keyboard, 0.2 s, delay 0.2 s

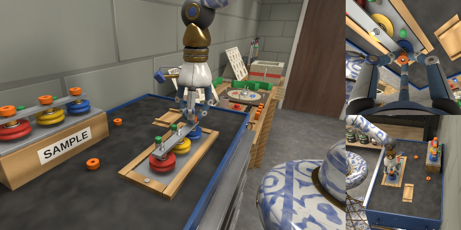R 55 223 488, 0 100 0, 21 0 98, 19, tips 0 -19 146, 13 10 146, -13 11 146. Base. Camera 295, 0 41 91, 100 -1 0

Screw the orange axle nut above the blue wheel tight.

> z2 thumb 0 -4 1 index 7 2 1 middle -5 5 1
